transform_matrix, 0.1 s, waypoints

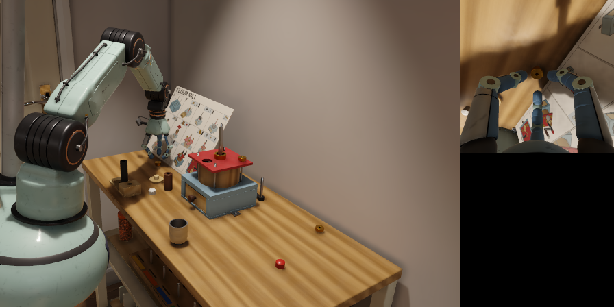R 435 428 48, 0 0 -100, 100 -3 0, 39, tips 0 -28 147, 24 14 147, -24 14 146. Base. Camera -203 -941 641, 54 76 -36, 82 -57 5
matrix: 0.026 1.000 0.002 0.435 1.000 -0.026 0.002 0.428 0.002 0.002 -1.000 0.048; gripper: 0.039; thumb: 0.000 -0.028 0.147; index: 0.024 0.014 0.147; middle: -0.024 0.014 0.146
base: 0.000 0.000 0.000

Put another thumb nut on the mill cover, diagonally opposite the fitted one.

matrix: 0.039 0.999 0.004 0.434 0.999 -0.039 0.003 0.429 0.003 0.004 -1.000 0.021; gripper: 0.040
base: 0.001 -0.001 0.000
